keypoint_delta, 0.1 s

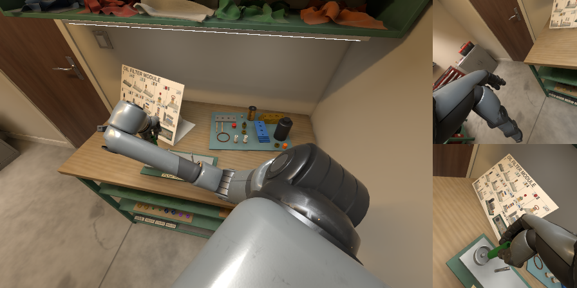R -252 461 440, 0 100 0, -7 0 100, 9, tips 16 32 122, 24 56 124, 6 59 125, -14 43 57. L -547 370 47, 0 100 0, 74 0 -67, 96, tips 17 13 122, 29 -106 123, 6 -107 125, -18 -107 121. Base. Head -48 48. Camera 623, 0 74 67, 100 0 0

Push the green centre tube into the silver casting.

R497505499499500507500500489t505533484i499485493m500479488r500499500 L501499500 B500500500
